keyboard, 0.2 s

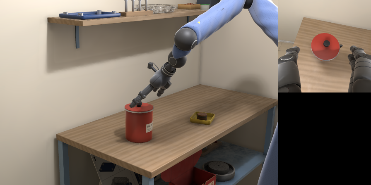R 37 489 1647, -46 76 46, 61 -11 78, 152, tips 0 -92 177, 15 91 178, -15 90 178. Base. Camera 708, 0 27 96, 100 -1 0

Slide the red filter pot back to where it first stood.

> d10 f2 s11 k1 e6 j4
